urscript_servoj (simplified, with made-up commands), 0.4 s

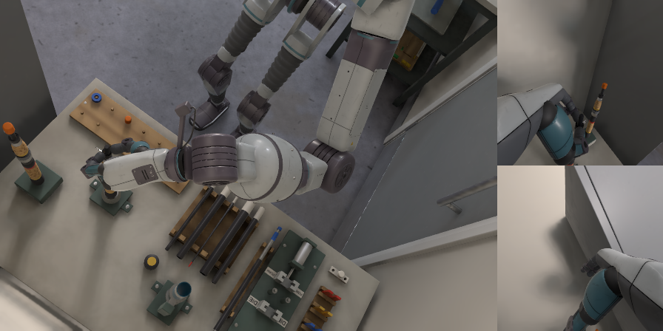R joints 90 62 -21 137 -121 78 -72, 586 -191 1483, 54 72 -43, 84 -48 25, 119, tips 21 -14 152, 30 130 154, 6 130 155. L joints 56 24 -20 111 55 -77 42, 718 30 1058, -10 -65 -75, -98 18 -3, 5, tips 24 -39 133, 27 -73 135, 9 -56 79. Torso joints 486. Camera 930 294 1957, -41 -4 -91, -62 74 25
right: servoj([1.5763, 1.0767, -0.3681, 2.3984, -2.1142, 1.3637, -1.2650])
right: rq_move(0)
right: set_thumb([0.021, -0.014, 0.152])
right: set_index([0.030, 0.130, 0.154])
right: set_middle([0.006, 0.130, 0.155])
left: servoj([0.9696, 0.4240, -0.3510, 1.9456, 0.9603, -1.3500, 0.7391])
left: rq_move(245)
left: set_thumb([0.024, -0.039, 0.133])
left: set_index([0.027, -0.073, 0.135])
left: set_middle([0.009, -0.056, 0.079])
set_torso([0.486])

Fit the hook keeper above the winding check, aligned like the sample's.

right: servoj([1.5752, 1.0775, -0.3673, 2.3980, -2.1135, 1.3623, -1.2656])
left: servoj([1.0355, 0.4259, -0.3671, 1.7904, 1.2220, -1.3815, 0.4432])
left: rq_move(255)
left: set_thumb([0.025, -0.044, 0.131])
left: set_index([0.028, -0.069, 0.133])
left: set_middle([0.009, -0.056, 0.080])
